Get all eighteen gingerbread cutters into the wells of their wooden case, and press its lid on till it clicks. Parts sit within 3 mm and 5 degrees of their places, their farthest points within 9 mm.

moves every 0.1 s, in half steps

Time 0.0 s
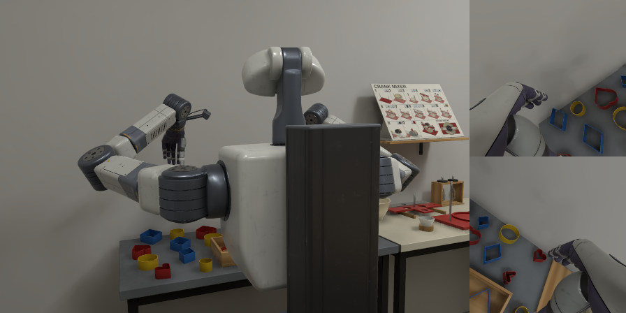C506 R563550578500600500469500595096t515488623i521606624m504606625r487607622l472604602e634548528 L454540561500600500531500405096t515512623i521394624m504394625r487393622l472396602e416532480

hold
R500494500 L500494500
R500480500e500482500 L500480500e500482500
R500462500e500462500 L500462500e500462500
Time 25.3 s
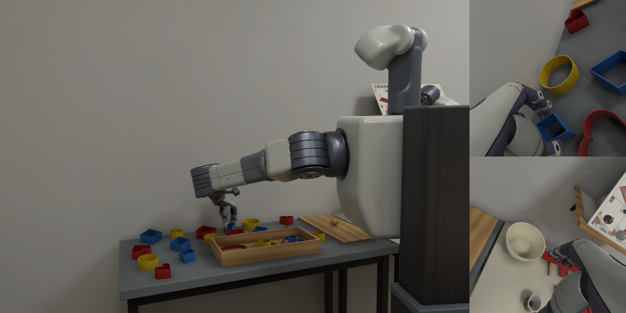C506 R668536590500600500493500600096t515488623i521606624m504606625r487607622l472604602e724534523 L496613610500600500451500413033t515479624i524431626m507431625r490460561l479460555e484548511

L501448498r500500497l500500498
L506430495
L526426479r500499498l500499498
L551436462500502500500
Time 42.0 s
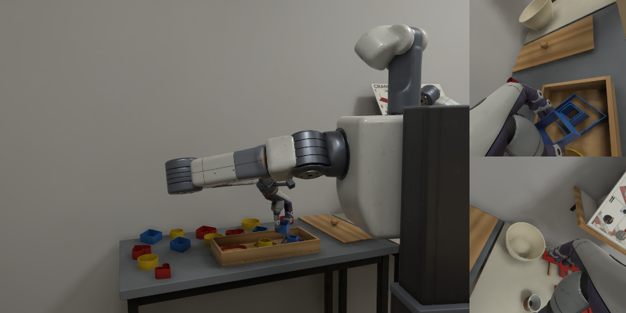C506 R668536590500600500493500600096t515488623i521606624m504606625r487607622l472604602e724534523 L548598561499600500438499422041t515485624i524429625m507429626r490457556l478458551e470541489

L554508513
L525504505500496500500
L509502501
hold
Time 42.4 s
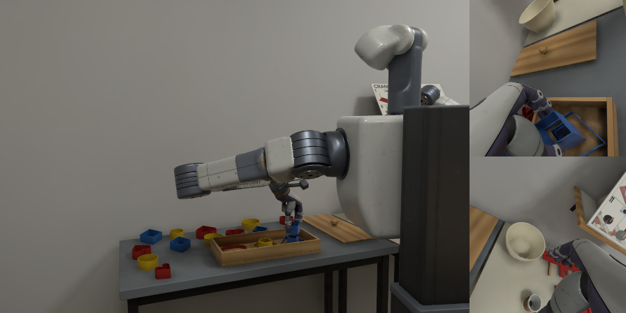C506 R668536590500600500493500600096t515488623i521606624m504606625r487607622l472604602e724534523 L556599563500600500441500419041t515485624i524429625m507429626r490457556l478458551e474545496

hold
L497510501
L497520501
L497532501
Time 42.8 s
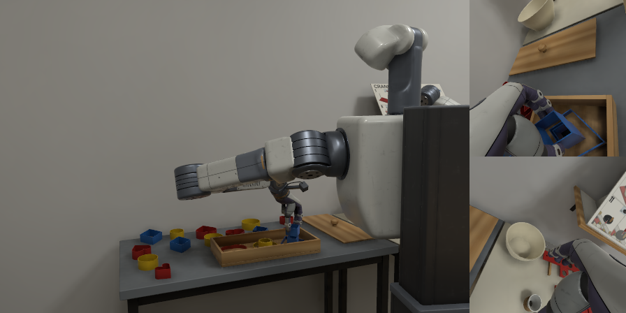C506 R668536590500600500493500600096t515488623i521606624m504606625r487607622l472604602e724534523 L555601563500600500441500419041t515485624i524429625m507429626r490457556l478458551e474546495

L499536502
L500536500
L500532500
L500528500
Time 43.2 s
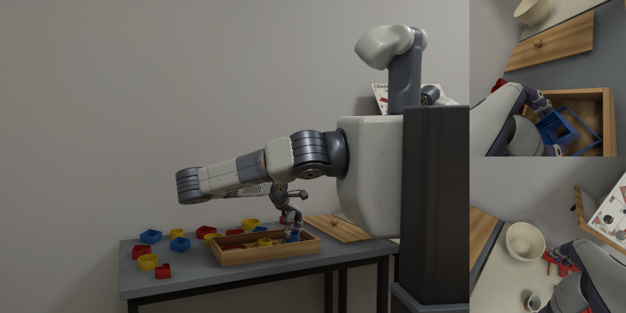C506 R668536590500600500493500600096t515488623i521606624m504606625r487607622l472604602e724534523 L555608563500600500441500419041t515485624i524429625m507429626r490457556l478458551e475549495

L500522500
L500514500
L500508500
hold
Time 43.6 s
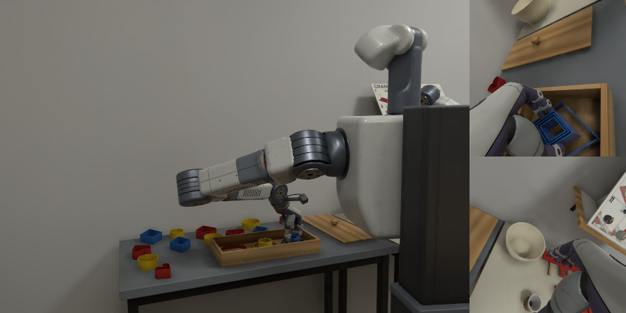C506 R668536590500600500493500600096t515488623i521606624m504606625r487607622l472604602e724534523 L555611564500600500441500420041t515485624i524429625m507429626r490457556l478458551e475550495

hold
hold
L500502500t500495500i500502500m500503499
Lt501500500i500501500m500501500
Lt500502500i500498500m500498500
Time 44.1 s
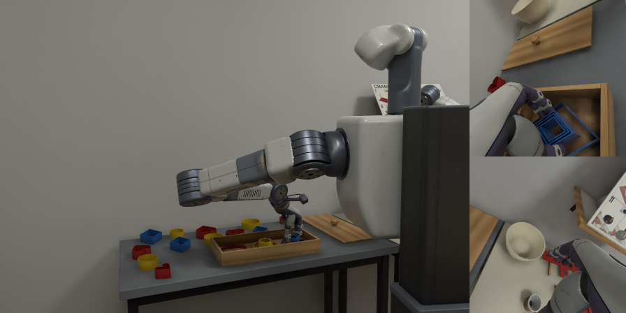C506 R668536590500600500493500600096t515488623i521606624m504606625r487607622l472604602e724534523 L555611564500600500441500420043t516487625i524428626m507429626r490457556l478458551e475550495

L498500499t500504500i500496500m500495500
L500498500t500509500i500486500m500485500r500501502l500501501
L500494500t500514499i500482499m500481499r500503503l501503503
L500486500t500508499i500486499r500502506l501502505
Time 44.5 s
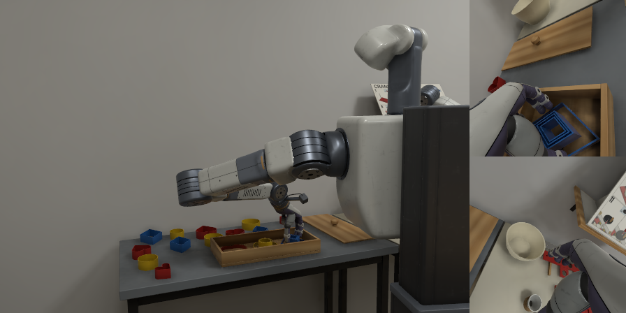C506 R668536590500600500493500600096t515488623i521606624m504606625r487607622l472604602e724534523 L555610563500600500441500420070t515497624i524413625m507412626r490459558l479461553e475550495

L500474500t500503500m500494499r500501504l500501503e497482505
L499458502i500498500l500500502
L495448507r500500502l500500502
L481452524t500499500
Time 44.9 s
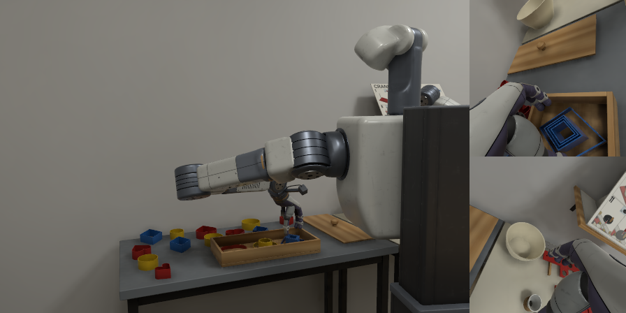C506 R668536590500600500493500600096t515488623i521606624m504606625r487607622l472604602e724534523 L554602564500600500441500419074t515498624i524409625m507409625r490459562l478461557e474546496

L465464544500498500500r500500502
L443484568r500500502l501500502
L429500585500498500500r500500502
L424514593500498500500r500500502
